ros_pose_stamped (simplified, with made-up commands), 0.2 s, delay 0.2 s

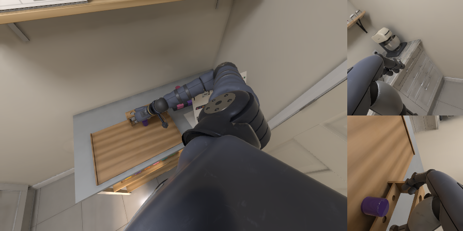R 489 -271 103, 51 -26 -82, 45 89 0, 68, tips 15 5 124, 24 88 125, 6 88 125, -10 40 66, -22 39 60. L 429 420 391, 32 11 -94, -88 -32 -34, 96, tips 15 12 123, 21 -106 124, 4 -106 125, -13 -107 122, -28 -104 102. Base. Head -54 55. Camera 93 -58 706, 34 -46 -82, -81 -59 0
right_pose: {position: {x: 0.4890, y: -0.2712, z: 0.1032}, orientation: {x: 0.220, y: 0.929, z: -0.070, w: 0.290}}
right_gripper: {position: 0.0680}
right_thumb: {thumb_x: 0.0145, thumb_y: 0.0050, thumb_z: 0.1239}
right_index: {index_x: 0.0236, index_y: 0.0882, index_z: 0.1253}
right_middle: {middle_x: 0.0062, middle_y: 0.0878, middle_z: 0.1250}
right_ring: {ring_x: -0.0096, ring_y: 0.0400, ring_z: 0.0660}
right_little: {little_x: -0.0216, little_y: 0.0386, little_z: 0.0600}
left_pose: {position: {x: 0.4292, y: 0.4195, z: 0.3907}, orientation: {x: -0.806, y: 0.566, z: -0.101, w: 0.142}}
left_gripper: {position: 0.0960}
left_thumb: {thumb_x: 0.0151, thumb_y: 0.0120, thumb_z: 0.1231}
left_index: {index_x: 0.0211, index_y: -0.1057, index_z: 0.1242}
left_middle: {middle_x: 0.0040, middle_y: -0.1062, middle_z: 0.1253}
left_ring: {ring_x: -0.0125, ring_y: -0.1069, ring_z: 0.1215}
left_little: {little_x: -0.0281, little_y: -0.1044, little_z: 0.1022}
base: {forward: 0.0000, left: 0.0000, turn_left: 0.000}
head: {pan: -0.942, tilt: 0.961}

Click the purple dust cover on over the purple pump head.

right_pose: {position: {x: 0.4927, y: -0.2792, z: 0.0884}, orientation: {x: 0.220, y: 0.928, z: -0.067, w: 0.293}}
right_gripper: {position: 0.0677}
right_thumb: {thumb_x: 0.0146, thumb_y: 0.0051, thumb_z: 0.1240}
right_index: {index_x: 0.0235, index_y: 0.0882, index_z: 0.1251}
right_middle: {middle_x: 0.0061, middle_y: 0.0878, middle_z: 0.1249}
right_ring: {ring_x: -0.0096, ring_y: 0.0399, ring_z: 0.0659}
right_little: {little_x: -0.0214, little_y: 0.0386, little_z: 0.0600}
left_pose: {position: {x: 0.4290, y: 0.4195, z: 0.3908}, orientation: {x: -0.806, y: 0.566, z: -0.101, w: 0.142}}
base: {forward: 0.0000, left: -0.0001, turn_left: 0.000}
head: {pan: -0.941, tilt: 0.961}
